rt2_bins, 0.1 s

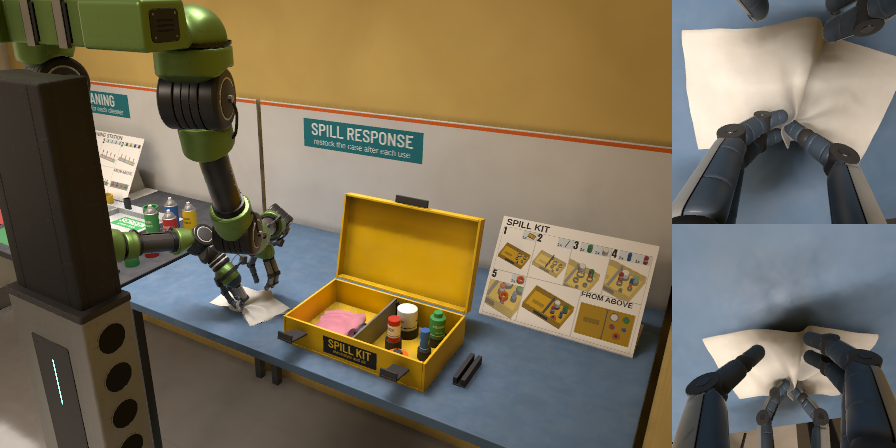R 538 39 876, -3 0 -100, -15 -99 0, 42, tips 0 -30 146, 12 29 147, -12 29 147. L 442 55 843, 31 -5 -95, -15 -99 0, 0, tips 0 9 145, 12 -4 146, -12 -7 145. Base. Camera -726 -1048 1736, 78 50 -38, 54 -84 -1

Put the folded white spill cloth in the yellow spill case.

0 128 128 128 128 128 128 171 128 128 128 128 128 128 128 128 128 128 128 128 128 127 128 255 128 128 128 128 128 128 128 128 128 128 128 128
